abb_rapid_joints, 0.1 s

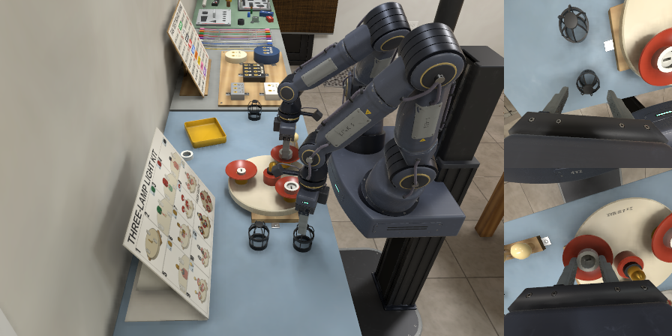R joints -79 59 -72 129 53 47 163, 317 -100 98, 0 0 -100, 19 98 0, 41. L joints -4 15 -4 135 -35 35 7, 303 222 104, 0 0 -100, -38 -92 0, 74. Torso joints 524. Base. Camera 504 967 854, -6 -79 -61, -100 5 2
T_ROB_R: MoveAbsJ [-79.1,59.1,-72.4,129.3,52.9,46.7,163.3], vmax, fine, tool0;
T_ROB_R: g_MoveTo 41.2;
T_ROB_L: MoveAbsJ [-3.5,14.8,-4.0,135.3,-34.9,34.8,6.9], vmax, fine, tool0;
T_ROB_L: g_MoveTo 74.0;
Set_torso [523.7];
Set_base [0.0,0.0,0.0];

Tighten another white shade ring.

T_ROB_R: MoveAbsJ [-81.0,65.0,-76.5,129.2,58.6,52.1,170.0], vmax, fine, tool0;
T_ROB_R: g_MoveTo 31.2;
T_ROB_L: MoveAbsJ [-3.5,14.8,-4.1,135.4,-34.9,34.7,6.9], vmax, fine, tool0;
